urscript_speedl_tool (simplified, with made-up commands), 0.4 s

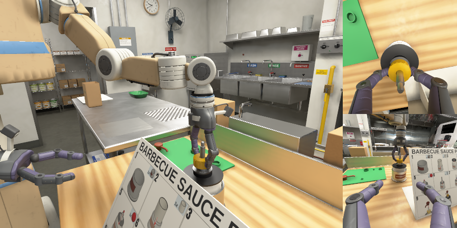R -241 233 413, 95 20 22, 22 0 -97, 75, tips 0 -46 146, 0 45 146. L 72 270 487, 0 100 0, 35 0 -94, 39, tips 0 28 145, 0 -28 146. Camera 436, -1 28 96, 100 5 0

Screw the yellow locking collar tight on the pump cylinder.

right: speedl(in_tool([0.000, 0.000, -0.001, 0.00, 0.00, 0.00]), a=5)
right: rq_move(104)
right: set_thumb([0.000, 0.000, 0.000])
right: set_index([0.000, 0.000, 0.000])
left: speedl(in_tool([0.000, 0.001, 0.001, 0.01, -0.02, 2.15]), a=5)
left: rq_move(205)
left: set_thumb([0.000, 0.000, 0.000])
left: set_index([0.000, 0.000, 0.000])
